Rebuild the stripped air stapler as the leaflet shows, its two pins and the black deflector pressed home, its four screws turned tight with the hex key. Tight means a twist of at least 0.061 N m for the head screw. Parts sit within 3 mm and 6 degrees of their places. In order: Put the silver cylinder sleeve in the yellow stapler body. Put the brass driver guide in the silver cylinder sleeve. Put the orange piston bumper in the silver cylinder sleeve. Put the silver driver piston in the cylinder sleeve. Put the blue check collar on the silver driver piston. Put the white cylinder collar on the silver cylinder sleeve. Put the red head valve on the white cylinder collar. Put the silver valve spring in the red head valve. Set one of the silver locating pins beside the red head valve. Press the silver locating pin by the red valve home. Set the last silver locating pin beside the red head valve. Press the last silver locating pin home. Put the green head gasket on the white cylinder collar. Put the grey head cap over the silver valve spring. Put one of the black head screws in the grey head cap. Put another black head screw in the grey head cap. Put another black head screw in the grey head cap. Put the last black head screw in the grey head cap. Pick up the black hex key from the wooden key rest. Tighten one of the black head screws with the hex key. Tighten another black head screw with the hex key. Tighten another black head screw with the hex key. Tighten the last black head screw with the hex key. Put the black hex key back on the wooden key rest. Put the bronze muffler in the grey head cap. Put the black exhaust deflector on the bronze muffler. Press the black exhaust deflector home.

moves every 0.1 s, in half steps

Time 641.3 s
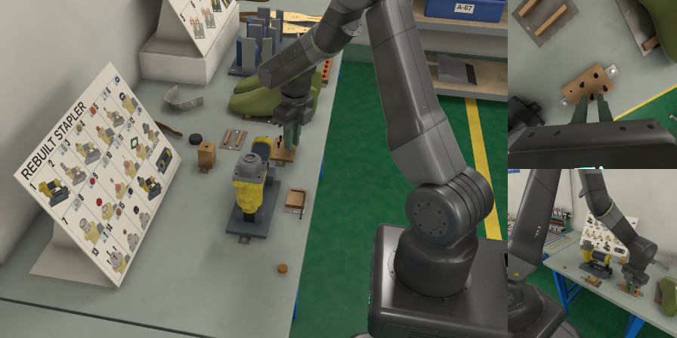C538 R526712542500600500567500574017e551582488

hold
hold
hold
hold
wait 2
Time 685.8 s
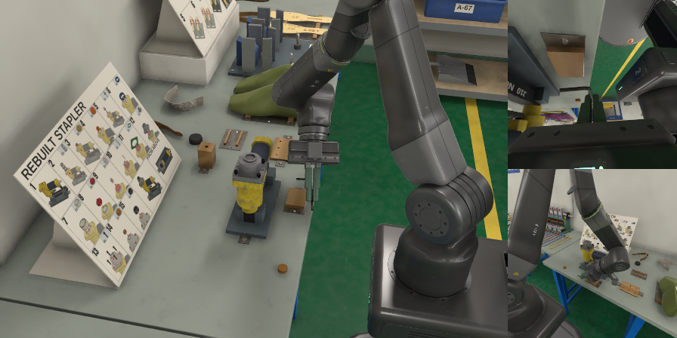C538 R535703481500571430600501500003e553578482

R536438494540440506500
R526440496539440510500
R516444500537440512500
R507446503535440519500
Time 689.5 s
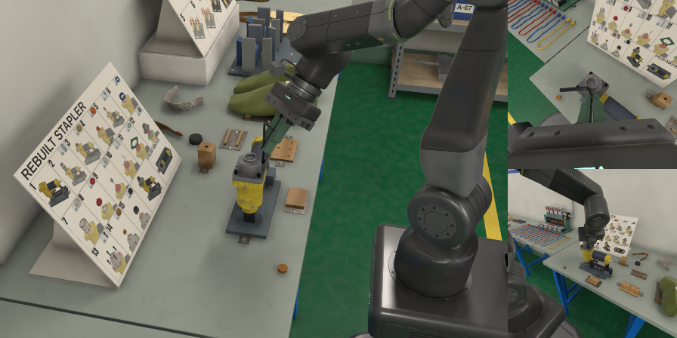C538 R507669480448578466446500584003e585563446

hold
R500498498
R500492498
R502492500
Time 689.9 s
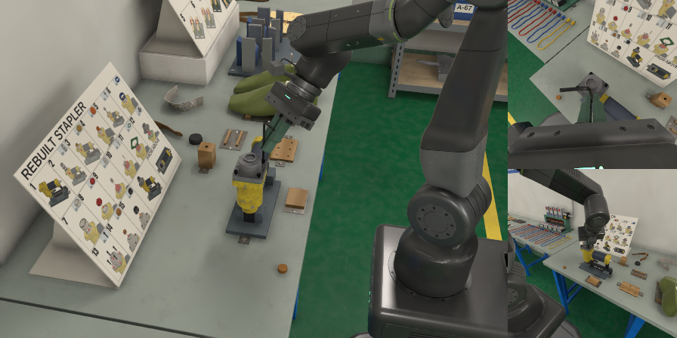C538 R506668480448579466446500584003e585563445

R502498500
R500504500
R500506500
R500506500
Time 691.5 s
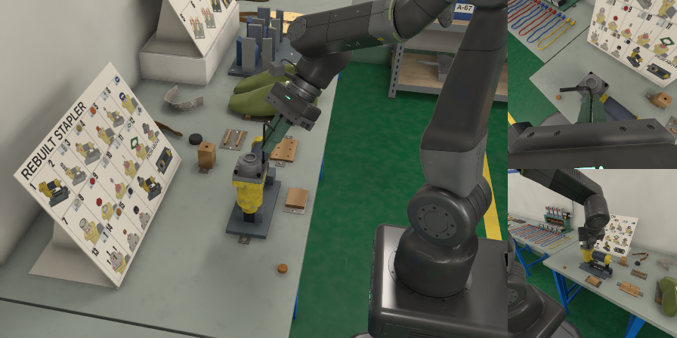C538 R507669480448578466446500584003e585563446

R500506498
hold
hold
R500498498
R500492498
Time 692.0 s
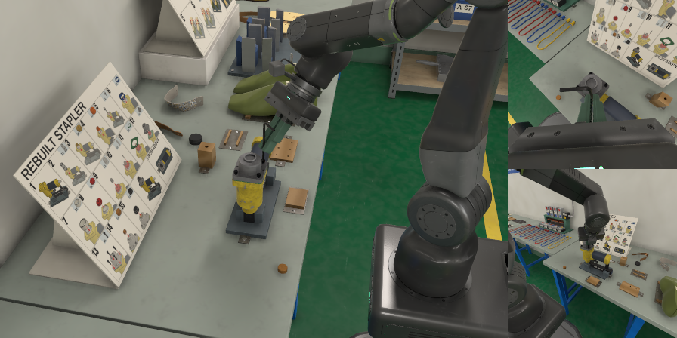C538 R506669480448579466446500584003e585563445

R500492498500508500500
R502498500500516500500
R502502500
R500504500500504500500
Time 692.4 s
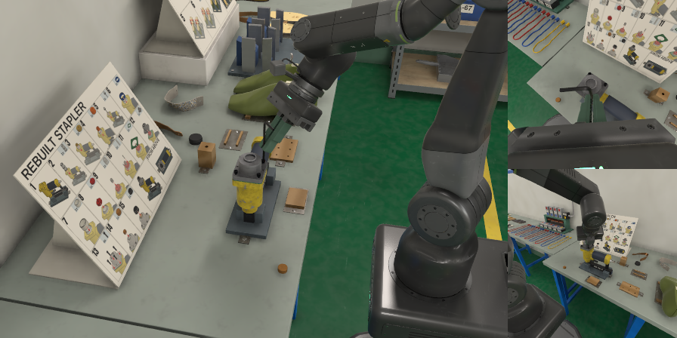C538 R507668480446579470452500588003e587563444

R500508500
R500508500
hold
hold
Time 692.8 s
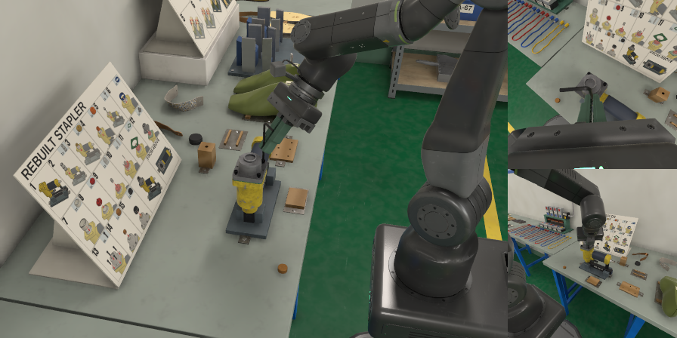C538 R507669480445578470452500588003e587563444

R500498498
R500492498502498498500
R500492498502490500500
R500496500500480500500
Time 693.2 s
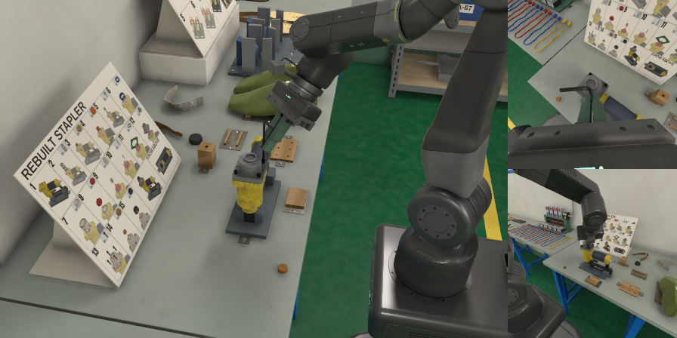C538 R507668479448579468448500585003e587563444

R500500500500476500500
R500502500500478500500
R500502500500486500500
R500506500
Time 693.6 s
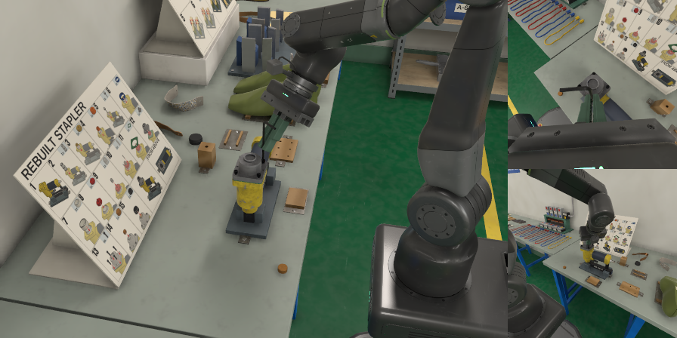C538 R506668480452579461437500577003e583563447

R502508498
R502508498
hold
hold
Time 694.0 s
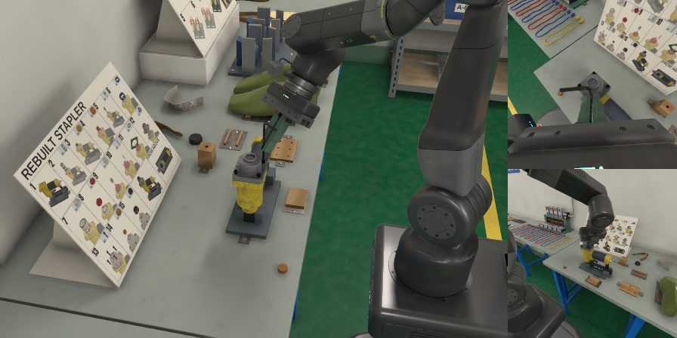C538 R507669480452579461437500578003e582563448

R500498498
R500492498500502498500
R500492498500516500500
R502496500500530500500
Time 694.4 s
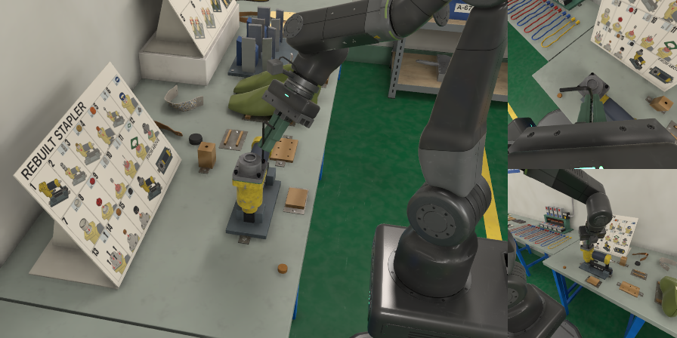C538 R506668480449579465444500583003e584563446

R502500498500536500500
R500500500500536500500
R500502500500522502500
R502506500
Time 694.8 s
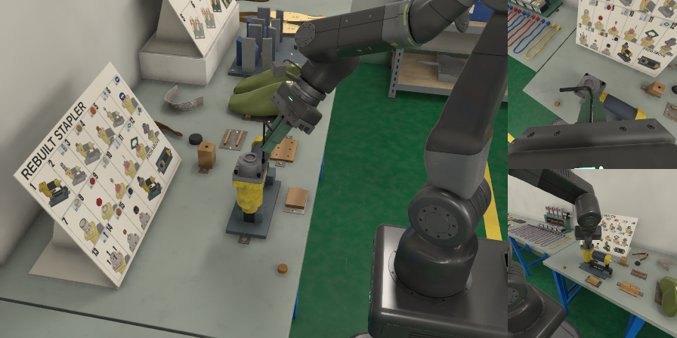C538 R507668479443579476461500592003e590562441

R500508500
R500508500
hold
R500506498502500498500
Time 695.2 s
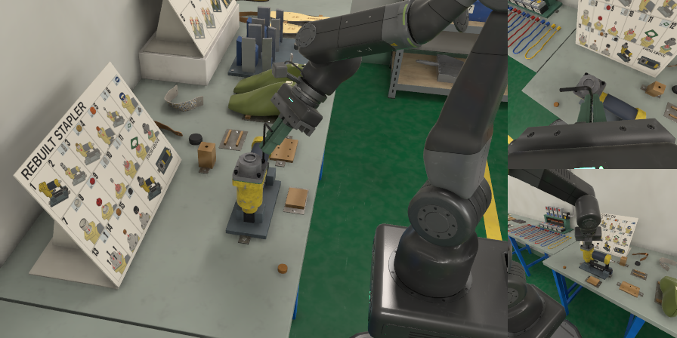C538 R507669480442578476462500592003e590562442

hold
hold
R500498498
R500492498500498498500
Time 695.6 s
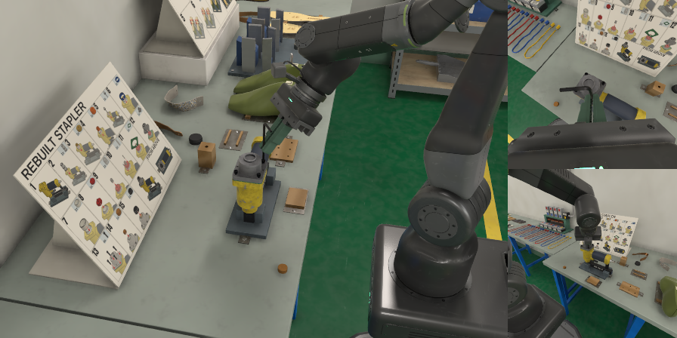C538 R506669479443579476461500592003e590562441

R500492500500486500500
R500496500500474500500
R500500500500470500500
R500502500500470500500
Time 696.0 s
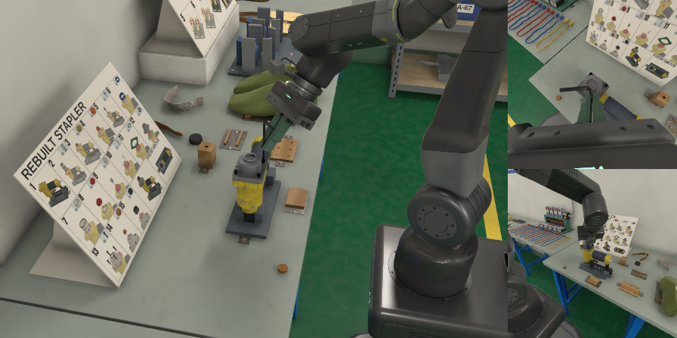C538 R507668479448579466445499583003e587563444

R500500500500470500500
R500500500500470500500
R500500498500470500500
R500500498500472500500
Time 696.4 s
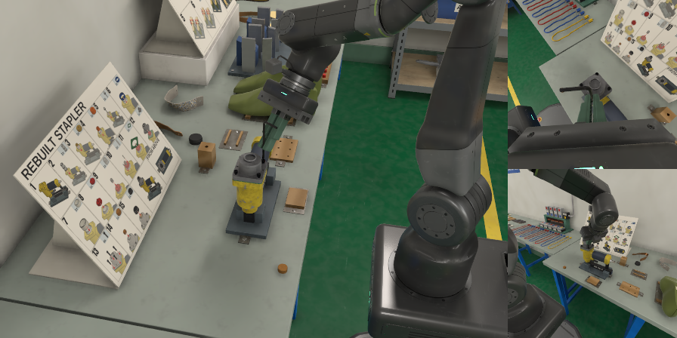C538 R506668480458579456427500569003e580563449

R500502500500482500500
R500504500
R502508498
R502508498
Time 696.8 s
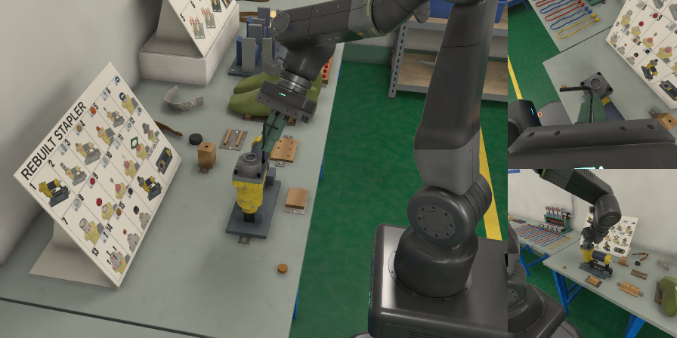C538 R506669480460579453424499565003e578564452

hold
R500506498500500498500
hold
hold
R500498498
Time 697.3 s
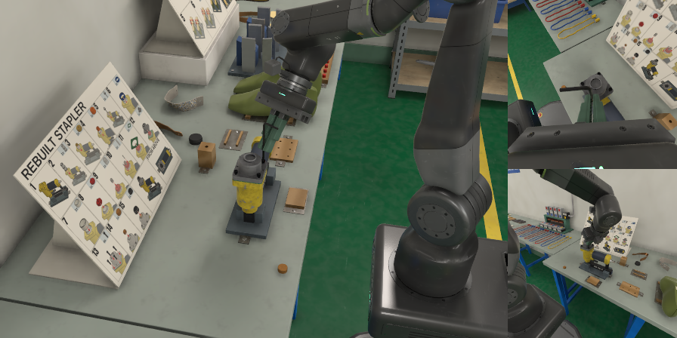C538 R506669480460578453424500565003e577564452

R500492498500504500500
R502492498500516500500
R502496500500528500500
R502498500500532500500
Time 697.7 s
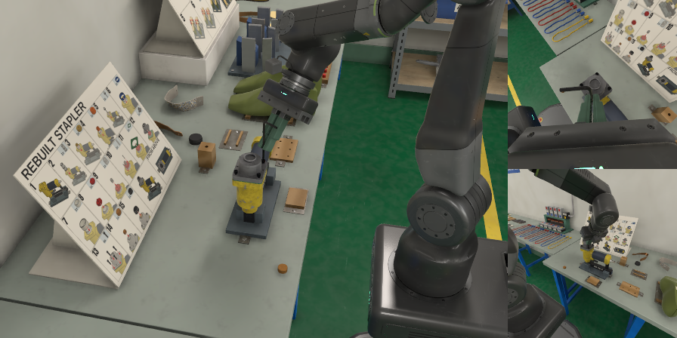C538 R506668480455579458432500573003e581563449

R500500498500534500500
R500500498502534500500
R502500500502534500500
R502498500500534500500
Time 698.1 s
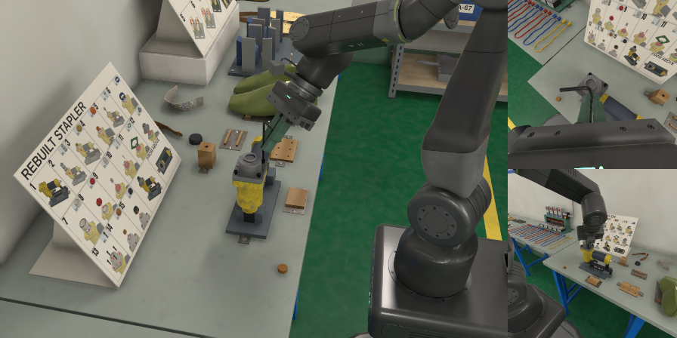C538 R507668480446579471453500588003e588563443

R500498500500534500500
R500500498500534500500
R500500498500530502500
R500502500500518502500
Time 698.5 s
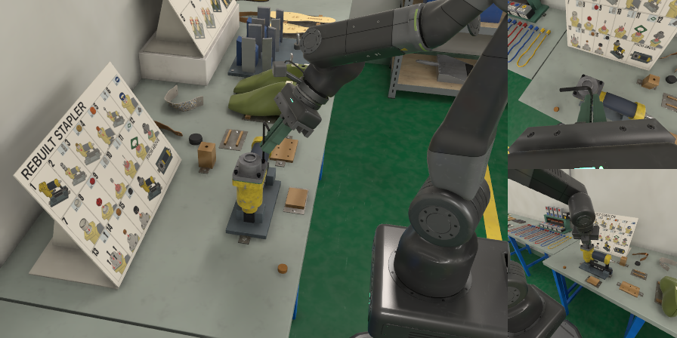C538 R506668479440579485476500597003e595563438

R500506500500506500500
R500508500
R500508500
hold
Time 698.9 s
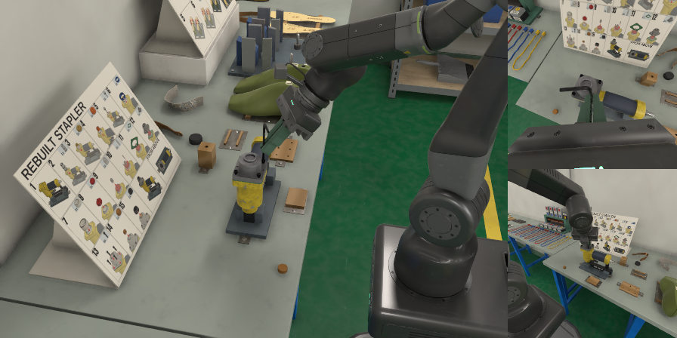C538 R507669480439578487479500598003e595563438

hold
hold
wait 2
R500502500
hold
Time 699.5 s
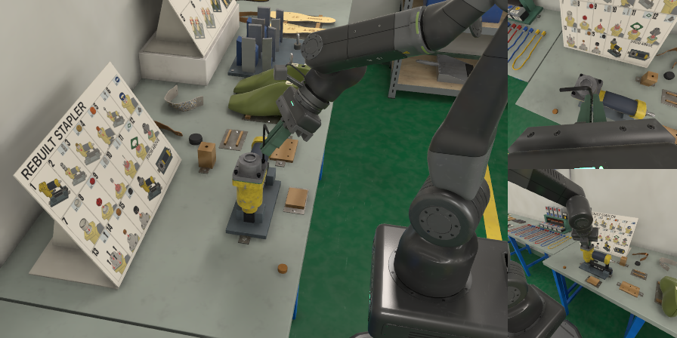C538 R507670480439578487479500598003e594563439

hold
R500502500500500498514
hold
hold
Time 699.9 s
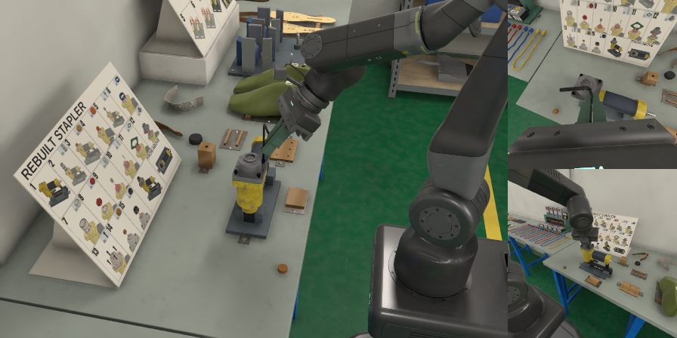C538 R507670480440579487479500598003e594563439

hold
hold
hold
hold
hold
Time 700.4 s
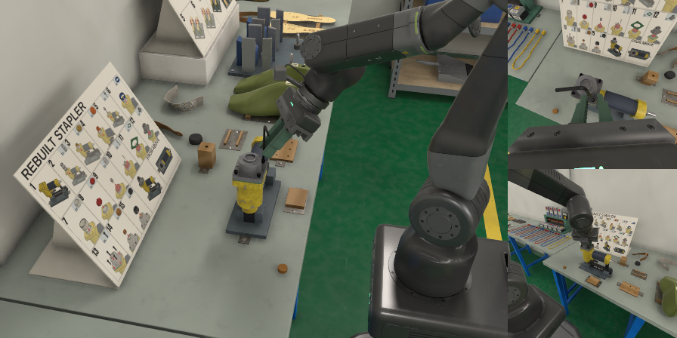C538 R507670480440579487479500598017e594563439

R513482503
R526464505500502500500
R532456507502512498500
R533456509502522491517
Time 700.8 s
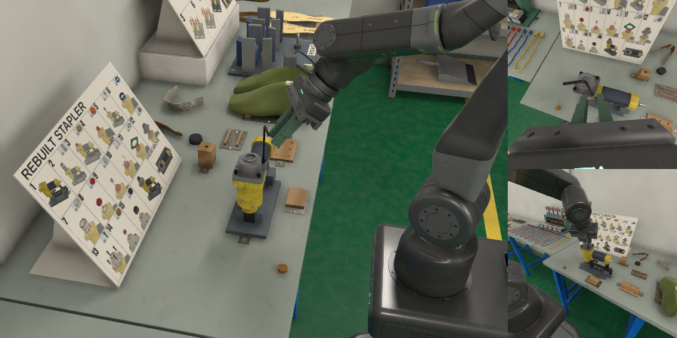C538 R512662481441580491485500599017e601563434

R526458507502530489500
R520462506499534488500
R513466505499536486500
R509466504499538486500
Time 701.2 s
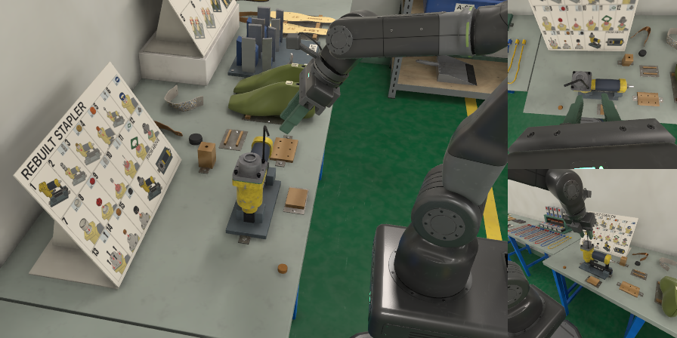C538 R516654482449586506511500599034e614566429

R506466501497540486500
R504466499497542486500
R500466498495548485500
R495462495492552483500
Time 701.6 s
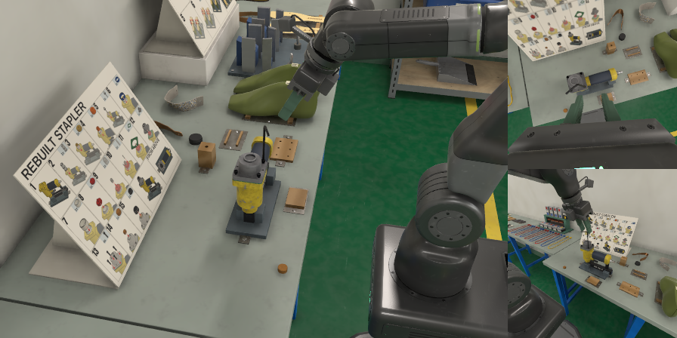C538 R517646482463591518544500590034e619567433

R488462492488558482500
R479464488484564481500
R468476483482566483500
R461494480482566485500
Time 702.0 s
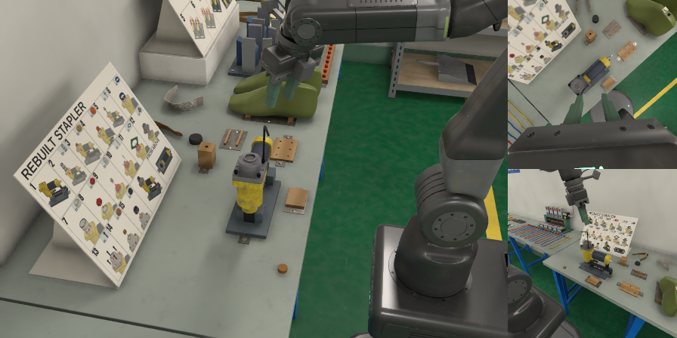C538 R513640480482596520577500564034e608564438

R466526483479566488500
R473554489479562490500
R485562497484544493500
R494562501491524498500
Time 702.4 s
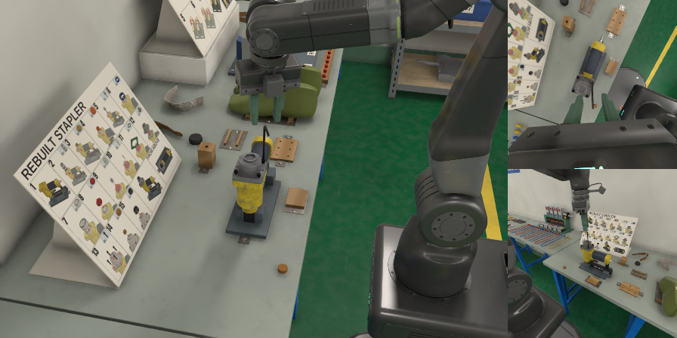C538 R507651477498599510597499524034e591562441

R501558504496510501500
R501552506
R501548504
R500540502
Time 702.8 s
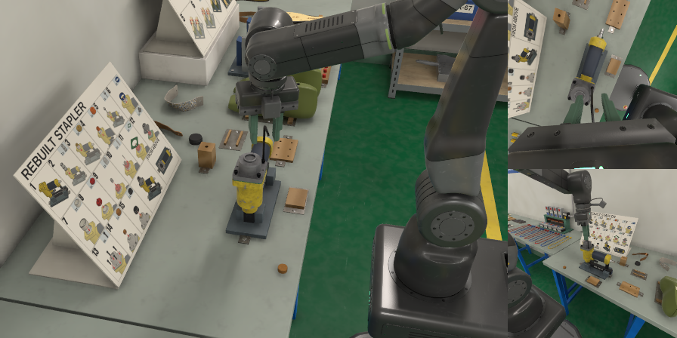C538 R507661478498600509598500521034e585563442

R500524502
hold
hold
hold
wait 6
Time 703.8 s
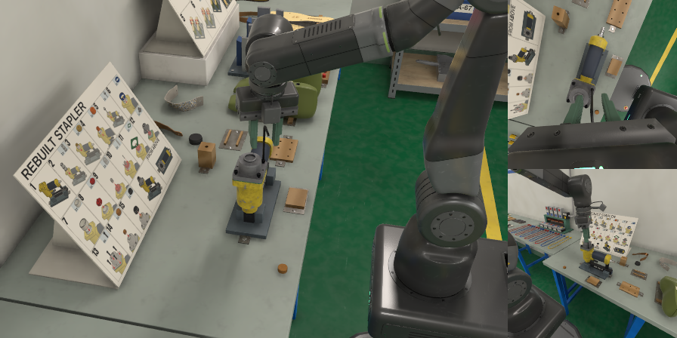C538 R507664479498600509598500521034e584563442

R500500500498500498500
R500500502494500499500
R498498502494500499500
R498498502496500499500
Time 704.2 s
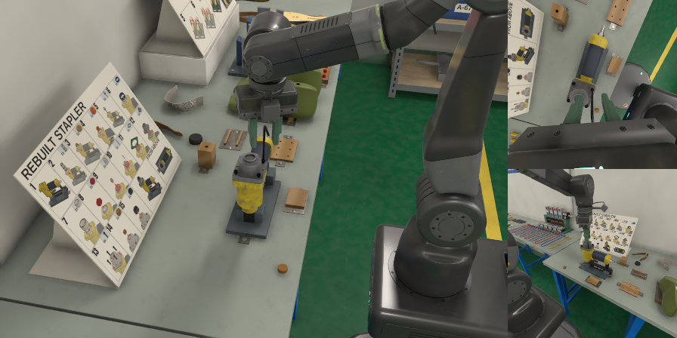C538 R506664479499600506598500521034e583563443

hold
hold
R502500500500500500466
hold
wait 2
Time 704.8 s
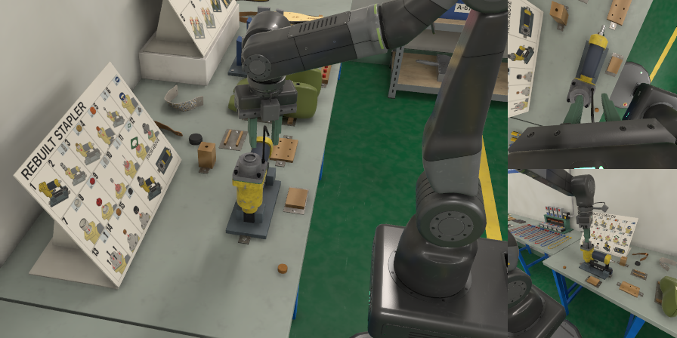C538 R506664479499600505598500521034e582563443

hold
hold
hold
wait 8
R500500502494500499500
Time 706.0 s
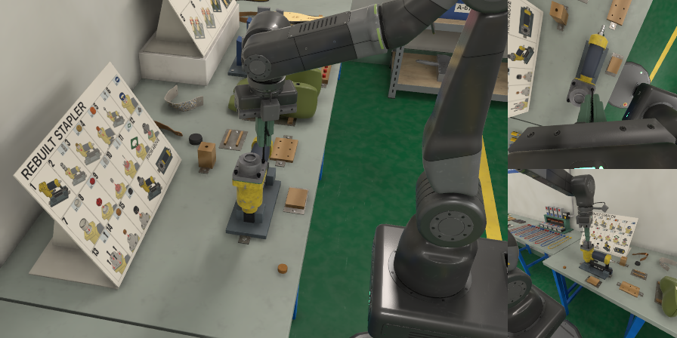C538 R506664479499600505598500521003e582563443

R499500504489506498500
R500500502492536500500
R500500500498566500500
R500500500500580500500
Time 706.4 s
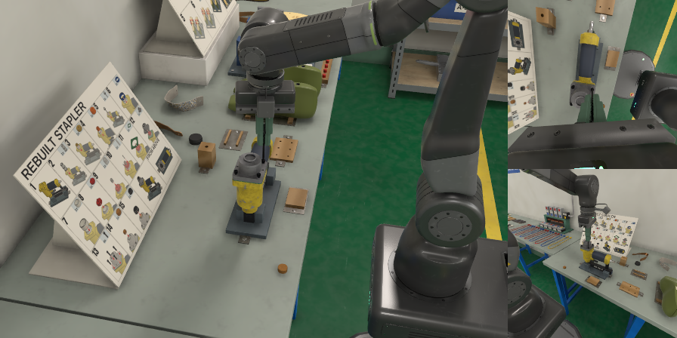C538 R506664480500600500600500502003e580563444

R500500500500584500500
R502500500500584500500
R502500500500582500500
R502500500500582500500
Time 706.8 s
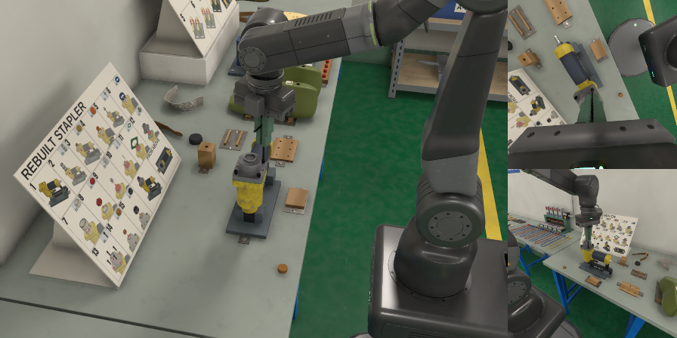C538 R506664480500600500582500442003e580563444

R502498500500576500500
R502492500
R502488500500496500500
R502490500500448500500
